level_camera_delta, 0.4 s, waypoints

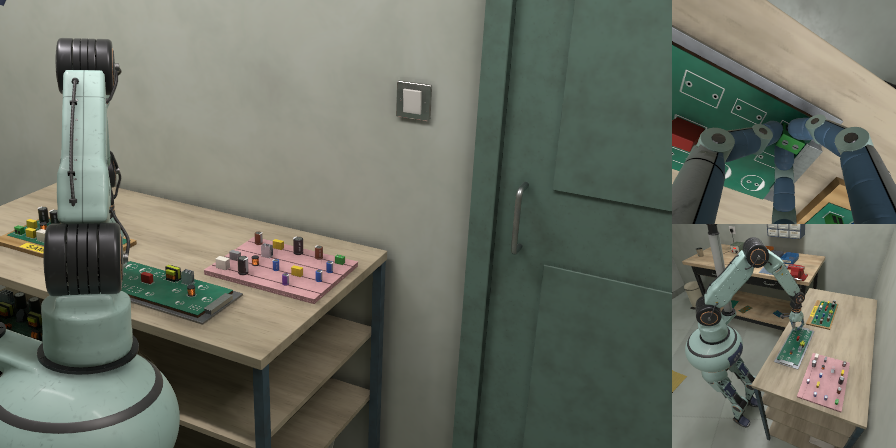R -514 887 1726, 0 100 0, -88 0 48, 8, tips 0 -9 144, 12 6 145, -12 7 144. Base. Camera 918, 0 40 92, 100 -1 0

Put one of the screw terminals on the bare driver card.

R500497500499500500505t500517490i478487484m522487485
